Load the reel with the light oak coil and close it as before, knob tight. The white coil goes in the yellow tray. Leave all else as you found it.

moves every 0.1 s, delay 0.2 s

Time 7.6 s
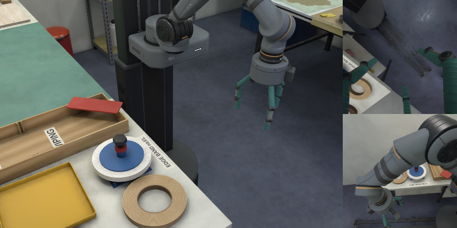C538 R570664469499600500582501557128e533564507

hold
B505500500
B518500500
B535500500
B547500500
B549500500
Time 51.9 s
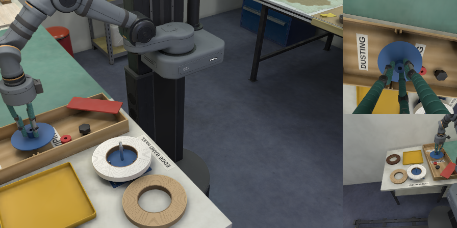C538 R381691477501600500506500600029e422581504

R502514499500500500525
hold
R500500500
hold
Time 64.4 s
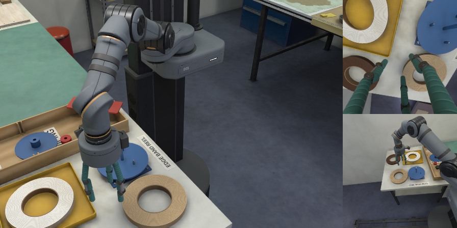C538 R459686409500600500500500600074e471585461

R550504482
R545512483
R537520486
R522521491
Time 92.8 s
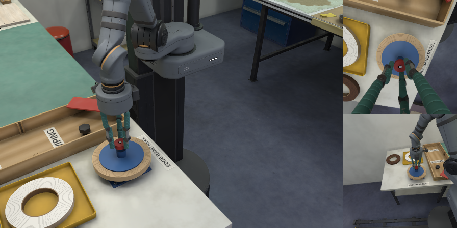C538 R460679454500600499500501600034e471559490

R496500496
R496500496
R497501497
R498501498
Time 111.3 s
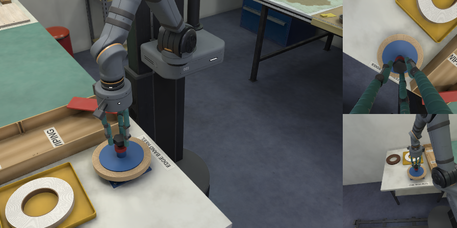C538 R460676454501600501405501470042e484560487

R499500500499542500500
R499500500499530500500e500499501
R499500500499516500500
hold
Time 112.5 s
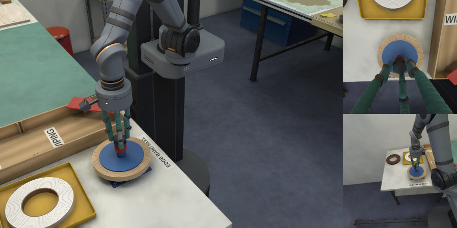C538 R460676454501600501402500519044e485560487

R501500500500443500500
R500500500500443500500
R500500500500445500500
R501500500500445500500
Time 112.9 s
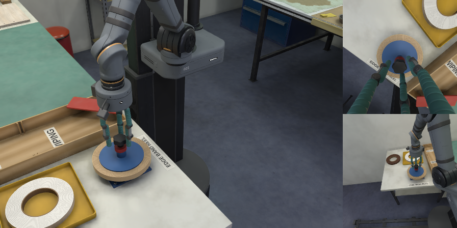C538 R460676454500600500419500441054e484559487

R501500500500444500500e491498503
R500500500500444500500
R499500501500444500500
R500500500499445500500
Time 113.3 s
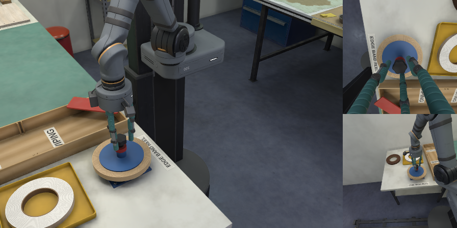C538 R460676454500600500489500401054e481558487

R501500499500444500500
R500500500500444500500
R500500500500444500500
R500500500500444500500
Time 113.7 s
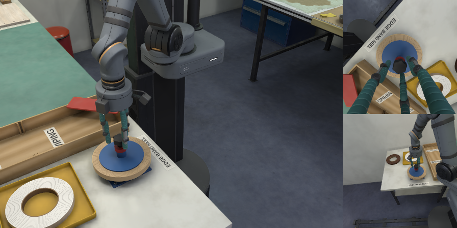C538 R460676454500600500566500425054e479558489

R500500500500445500500
R500500500500445500500
R500500500500445500500
R500500500500444500500
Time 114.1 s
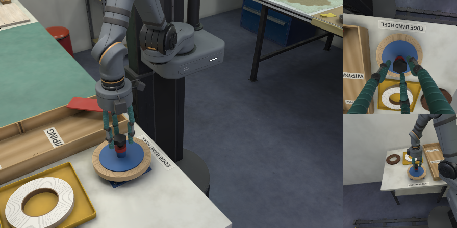C538 R460676454500600500600500498054e476558490

R500500500500444500500
R500500500500445500500
R500500500500445500500
R500501500500444500500
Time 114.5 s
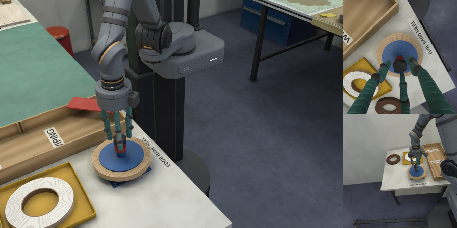C538 R460676454500600500569500572054e474558491

R500500500500444500500
R500500500500444501500
R500500500499447501474
R500500500500456500500
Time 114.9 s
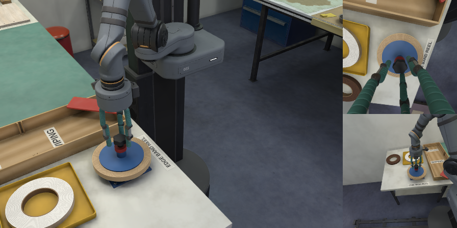C538 R460676454500600500493500600054e472558492

R500500500500467500500
R500500500500481500500
hold
R500500500500508500500
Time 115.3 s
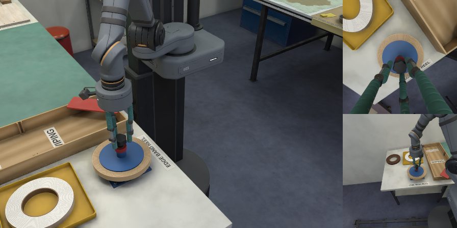C538 R460676454500600500439500579043e471559492

R500500500500522500500
R500500500500537499500
R500500500500548499500
R500500500500553499500
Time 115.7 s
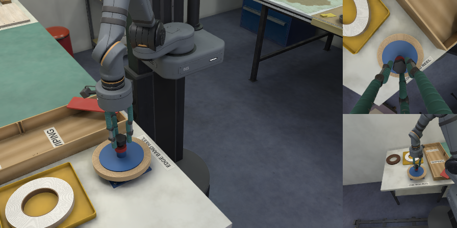C538 R460676454500600500455500589042e471559492

R500500500500554499500
R500500500500554499500
R500500500500554499500
R500500500500554499500
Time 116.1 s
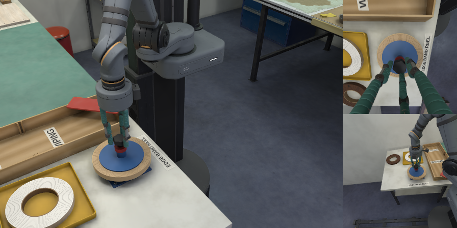C538 R460676454499600500531500595042e473558491

R499500500500553499500
R499500500499553499500
R499500500499554499500
R499500500499554499500
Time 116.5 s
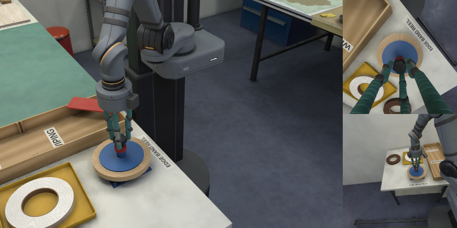C538 R460676454499600501589500545042e475558490

R499500500499554499500
R499500500499553499500
R499500500499554499500e501500500
R499500500499554499500
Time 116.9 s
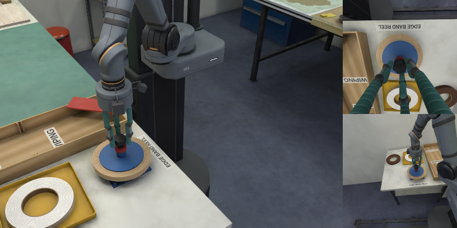C538 R460676454500600501595501468042e477558489

R499500500499553499500
R499500500499554499500
R499500500499554499500
R499500500499554500500
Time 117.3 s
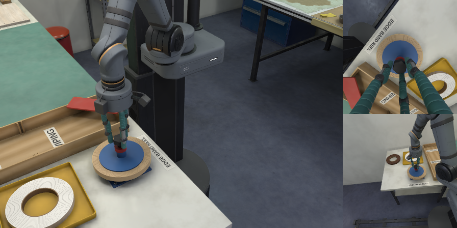C538 R460676454500600501543501410042e479558488

R499500500499554500500
R499500500499554500500
R499500500499554500500
R499500500499554500500
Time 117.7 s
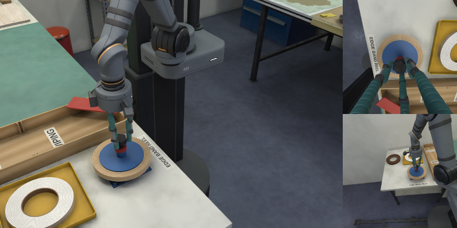C538 R460677454500600501465501406042e481559487

R499500500499553500500
R499500500499554500500
R499500500499553500500
R499500500499554500500
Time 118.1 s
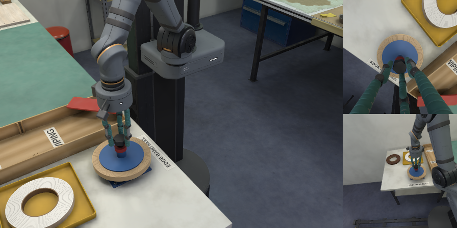C538 R460677454500600501413501451042e484560487

R499500500499552500500
R499500500499542500500
R499500500499530500500e499499501
R499500500499517500500
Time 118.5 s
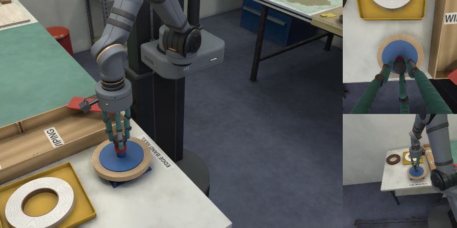C538 R460677454500600500406500535042e486561487

hold
hold
R499500500499497500512
R499500500499494500500
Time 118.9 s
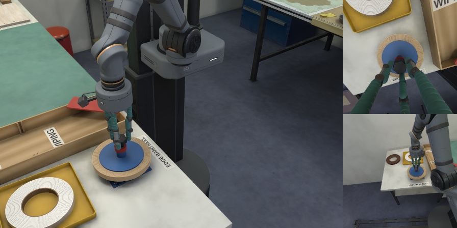C538 R460677454500600500416500554042e486561487

R499500500499486500500
R500500499500477500500
R501500499500465500500
R501500500500455500500
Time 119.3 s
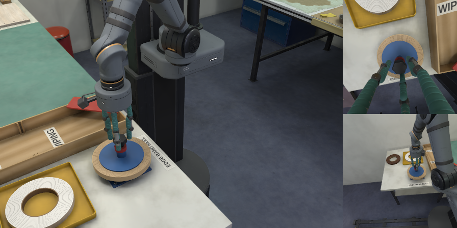C538 R460677454500600500409500542054e485560487

R500500500500450501500
R500500500500450501500
R500500500500450500500
R500500500500450500500
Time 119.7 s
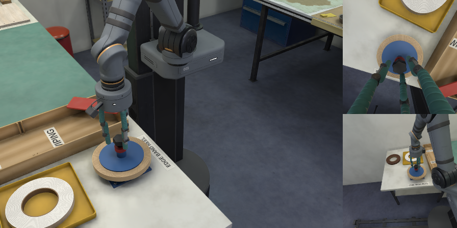C538 R460677454500600500403500477054e484560487

R500500500500450500500
R500500500500451500500
R500500500500450500500
R500500500500451500474
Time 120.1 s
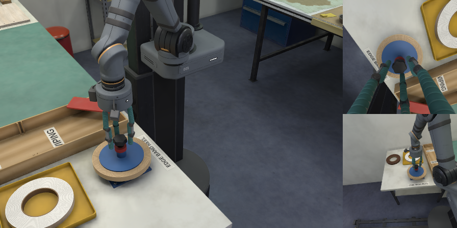C538 R460677454500600500444500417054e483559487

R500500500500460500500
R500500500500472499500
R500500500500483499500
R499500500500493500500
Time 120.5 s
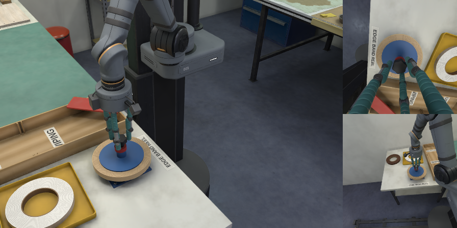C538 R460677454500600500504500400043e481558487

R499500500500507500500
R499500500500520500500
R499500500500532500500
R499500500500538500500
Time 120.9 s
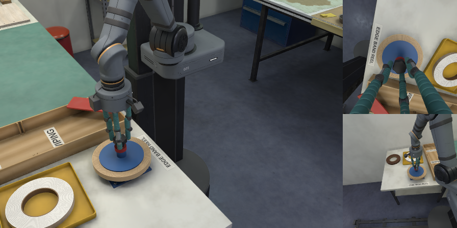C538 R460677454500600500506500400042e480558488

R499500500500536500500
R499500500500532500500
R499500500500531500500
R499500499500532500500
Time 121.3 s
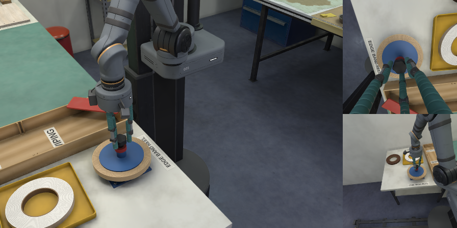C538 R460677454500600500459500409042e482559487

R499500500500532500500e499500500
R499500500500530500500
R499500499499520500500
hold
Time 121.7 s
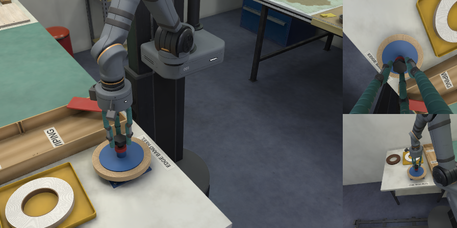C538 R460677454500600500429501430042e483559487

R499500500
hold
R499500500500505500500
R499500500500511500500
R499500500500520500500
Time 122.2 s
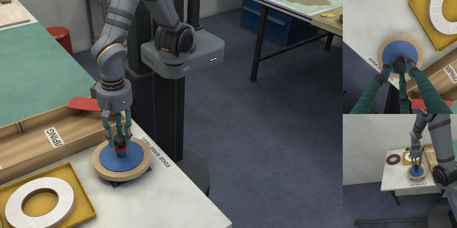C538 R460677454500600500419500441042e483559487

R499500500500530500500
R499500499500536500500
R499500500500534500500
R499500500500526501500
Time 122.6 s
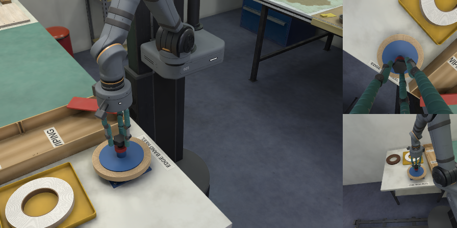C538 R460677454501600500408501461043e483559487

R499500499500516501500
hold
hold
R499500500500502500519
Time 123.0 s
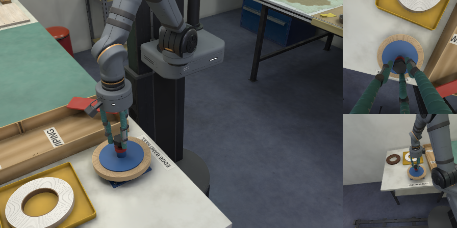C538 R460677454500600500400500495042e484560487

hold
R499500500500502500500
hold
hold
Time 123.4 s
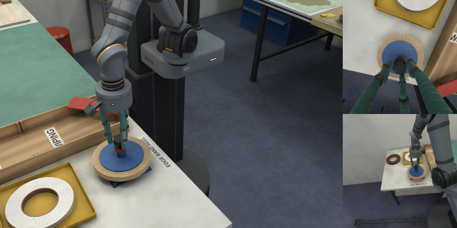C538 R460677454500600500400500496047e484560487

hold
R500499500
R500494500
R500486500
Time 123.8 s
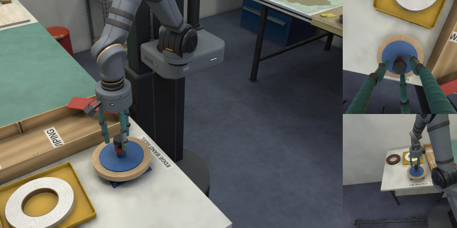C538 R460677454500600500400500497061e484560487

R501473500
R501462500
R500457500
R500458501
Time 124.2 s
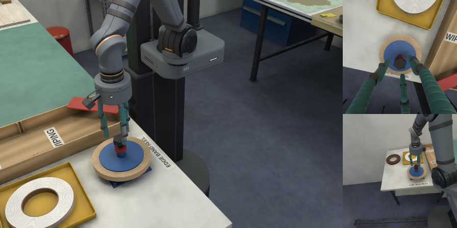C538 R460668454500600500400500497061e487558490

R500469500
R500481500
R500492499
hold
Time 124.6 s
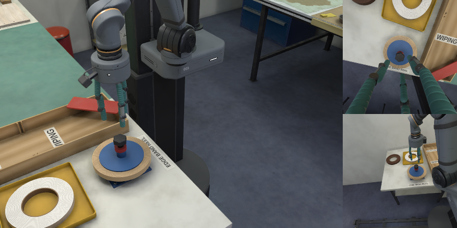C538 R460653454500600500400500497061e491554497

R500500500
hold
hold
hold
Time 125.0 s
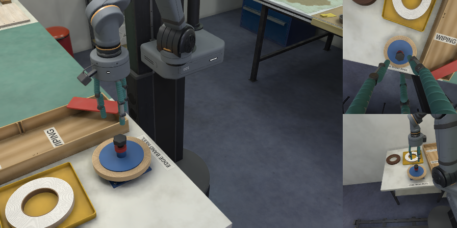C538 R460652454500600500400500497061e491553498

hold
hold
hold
hold
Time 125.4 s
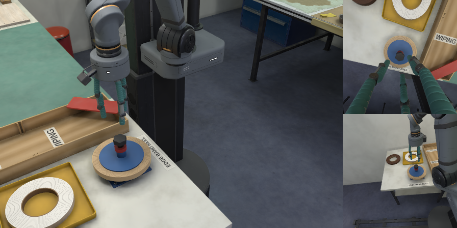C538 R460652454500600500400500497061e491553498

hold
hold
hold
hold
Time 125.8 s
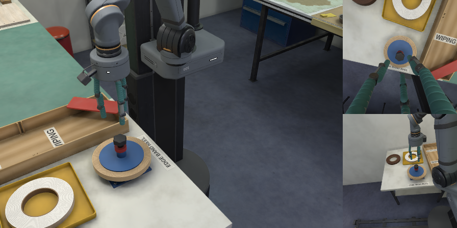C538 R460652454500600500400500497061e491553498

done
